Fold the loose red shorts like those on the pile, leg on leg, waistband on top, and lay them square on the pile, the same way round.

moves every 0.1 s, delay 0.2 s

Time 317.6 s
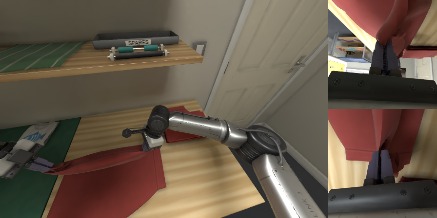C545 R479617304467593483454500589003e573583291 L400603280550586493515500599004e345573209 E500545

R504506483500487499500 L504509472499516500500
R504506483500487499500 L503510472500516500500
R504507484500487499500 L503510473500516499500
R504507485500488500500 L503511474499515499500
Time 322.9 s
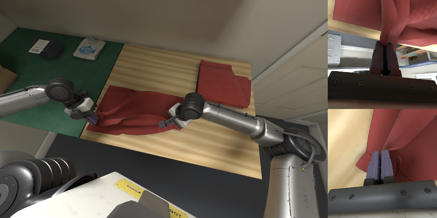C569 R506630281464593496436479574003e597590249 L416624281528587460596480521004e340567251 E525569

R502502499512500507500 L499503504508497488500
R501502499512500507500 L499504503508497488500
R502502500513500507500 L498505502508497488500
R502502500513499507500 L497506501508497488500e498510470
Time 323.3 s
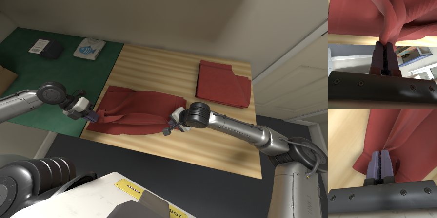C569 R507631281455588512439460568003e602594242 L416625284545585471589460521004e338568241 E525569

R502501499512499507500 L497507500508497488500
R502501499511500507500 L497507499507497488500
R502501499510500506500 L496507498506498490500
R501501499508500504500 L497506498505498492500
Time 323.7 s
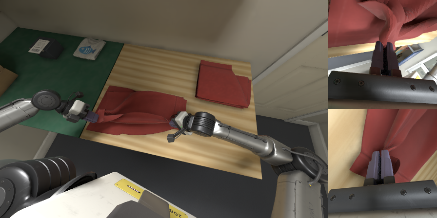C569 R508631281446580526443442559003e607599235 L415627284560578483580443519004e338571230 E525569

R501500500507500503500 L497505498504498494500
R501500500505500502500 L498503499503499496500
R501501500503500502500 L498502499502500498500
L499501500501499499500
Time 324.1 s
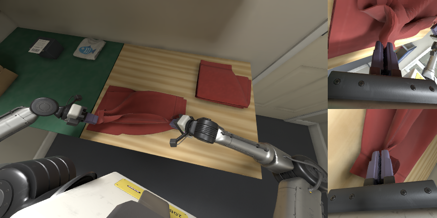C569 R508632281441572536447432551003e609602229 L414630283570571490572432517004e338574222 E525569

hold
L500499500500500500500
hold
hold
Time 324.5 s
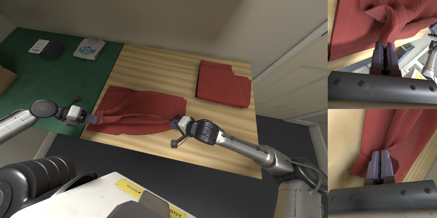C569 R508632280439570537449430549003e610603227 L413630283571570492570430516004e339575220 E525569

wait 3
R501501499 L499502499
R501502498 L498505498
R501505497 L497507497
R501506496 L496508496
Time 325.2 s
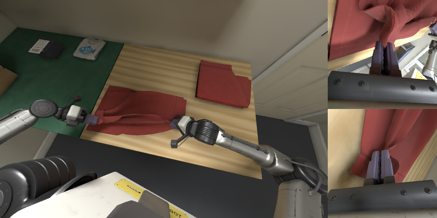C569 R508632280439570537449430549003e610603227 L413630283571570492570430516004e339575220 E525569

R501505497 L496507497
R501503497500500500512 L497506498500500500511
R501502499 L498503499
hold
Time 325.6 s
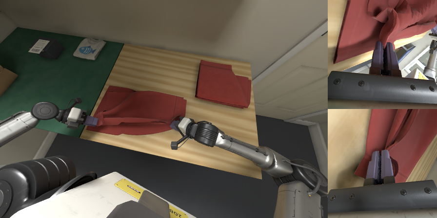C569 R509634279439570537449430549003e610605226 L412633281571570492570430516004e339575219 E525569

hold
hold
hold
R500500500500500500515 L500500500500500500515
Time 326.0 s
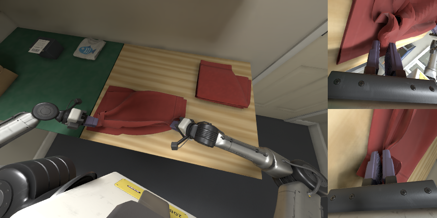C569 R509635279439570537449430549011e610605225 L411634281571570492570430516015e339575219 E525569

hold
hold
hold
hold
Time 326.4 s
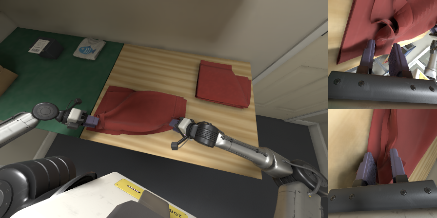C569 R509635279439570537449430549030e610605225 L411634281571570492570430516030e339575219 E525569

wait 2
R502499499499501499500 L498499500500499501500
R506497497498502498504 L495497501500498502504
R511494496497503497500 L490495502500497504500
R515492495496505496508 L486492504499496506508
R518489495495507495500 L483488506499495508500
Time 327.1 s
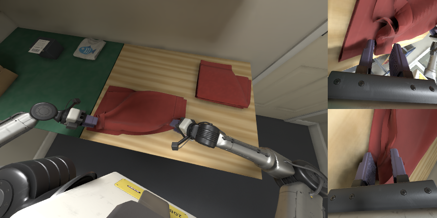C569 R510634278441572537448431551030e610604225 L410633281570571493571432517030e339574218 E525569

R520486495493507494504 L482485507499494509504
R521483495492507493500 L483483507499494510500e500490493
R520482496493508493505 L485482508499494510504e500492496
R519481498493508493500 L487480509499494510500
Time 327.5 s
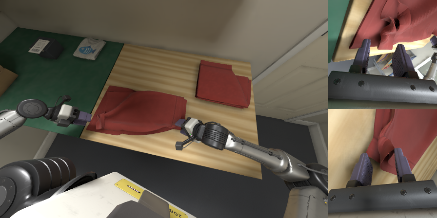C569 R518629276450579536449440561042e614599224 L403628284562579497577441524042e339570215 E525569

R517480499493507493500 L488479509499494509503
R514480500493507494500 L491479509499495508500
R511483500494506495503 L494482508499496507500
R508487501496504496500 L497487506500497505500
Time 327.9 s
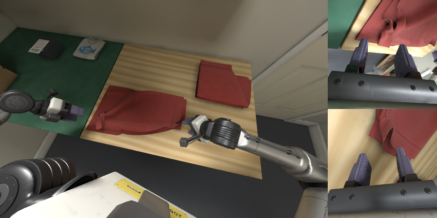C569 R526620275462587532451452572047e617590225 L397619287550586501582452532049e339566214 E525569

R505492501 L498492504500498504500
R502497500499501499500
R501499500 L500499500
hold
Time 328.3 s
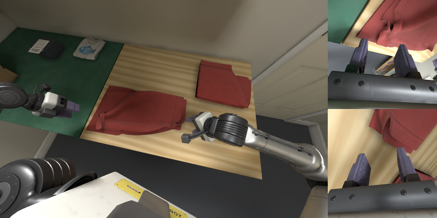C569 R529616275468590530452457577050e617584227 L396615289544590502584458535049e339563216 E525569

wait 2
L500500501 B501499501
L501500502 B501499503
L502500504 B500498505
L502500504500501500500 B500498507
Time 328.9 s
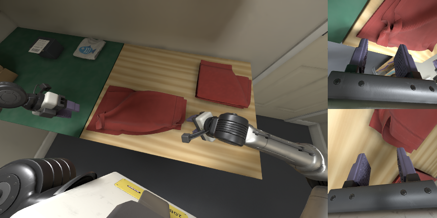C569 R529616275468590530453458577050e617584227 L396614290544590502584458535049e339563217 E525569

L502500505500502500500 B501497508
L503499508500503500500 B501496510
L504500509500503500500 B501495512
L504500508500503500500 B501495514
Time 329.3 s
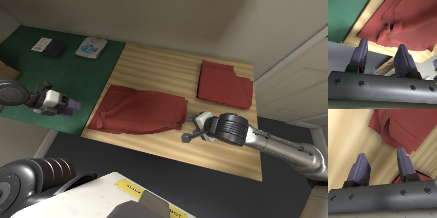C569 R529616275468590530453458577050e617584227 L397614291544590501584458534049e338563219 E525569

L504500510500503500500 B501494515
L505500512500503500500 B501494517
L506500513500503500500 B501493519
R500500500 L507500513500504500500e499503519 B501492520
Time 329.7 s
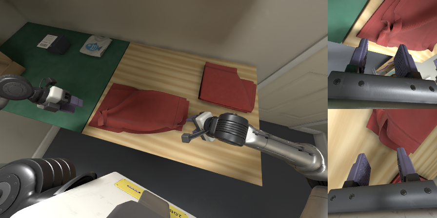C569 R529616275468590529452458577050e617584227 L398614295544590500586458530049e338563225 E525569

L507500513500504500500e500504521 B502492521
L508500515500504500500e502503522 B502492522
L508500517500505500500e501502523 B501491523
L508500516500505500500 B500490523
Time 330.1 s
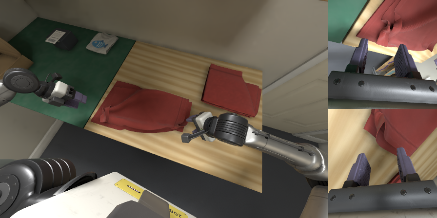C570 R529616275468590529452458577050e617584227 L401614300544590497587458526049e338564233 E525569

L510501515500505500500 B500490524
L511500516500505500500 B501490525
L510499518500505500500 B501490525
L511499518500505500500 B500490525
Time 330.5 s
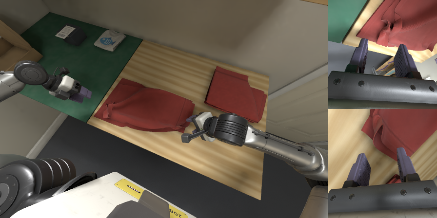C569 R528616275468590529452458577050e617584227 L405615307544590494589458519049e338565243 E525569

L511500516500505500500 B500490525
L511501516500505500500 B500490526
L512500518500505500500 B500490525
L512500517500505500500 B500491525
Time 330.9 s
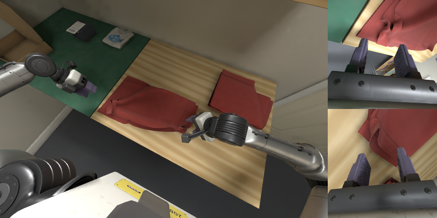C569 R528616275468590529452458577050e617584227 L409615314543590490590458513049e340564254 E525569

L513500516500504500500 B499491524
L512500515500504500500 B499491524
L512500514500505500500 B499491523
L512500514501505500500 B499491522
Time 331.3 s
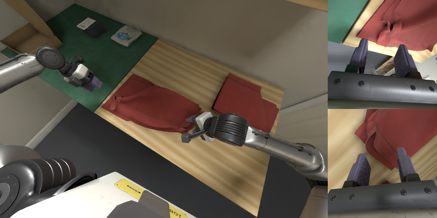C569 R531618278468590529452458577050e620586230 L417617324542590488591458507049e346567266 E525569

L512500514501504500500 B499492520
L511500512500503500500 B499493519
L510500512500503500500 B499493518
L509500511500503500500 B499493517
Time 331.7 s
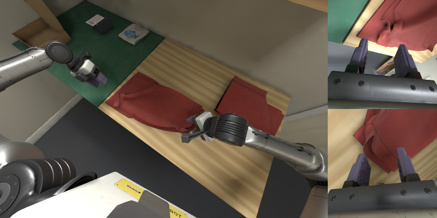C568 R534618274468590529452458577050e623586227 L425616325542590485591458501049e353566270 E525569

L509500510500503500500 B499494515
L509500508500503500500 B499495513
L507500507500502500500 B499496511
L506500506500502500500 B499497510
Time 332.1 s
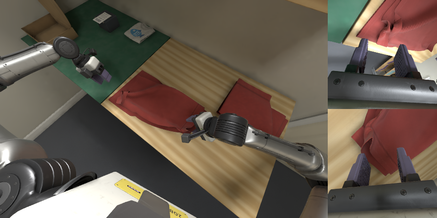C568 R534618274468590529452458577050e623586227 L429616329541590483591458497049e356567276 E525569

L505500504 B499497508
L503500504500501500500 B500497506
L502500503 B500498504
L502500502
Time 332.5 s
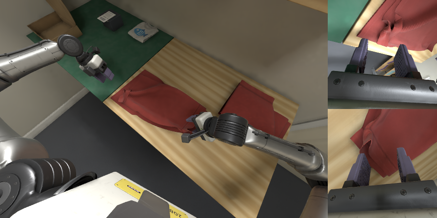C568 R534618274468590529452458577050e623586226 L431616332540590482591458495049e359567280 E525569

hold
hold
hold
hold
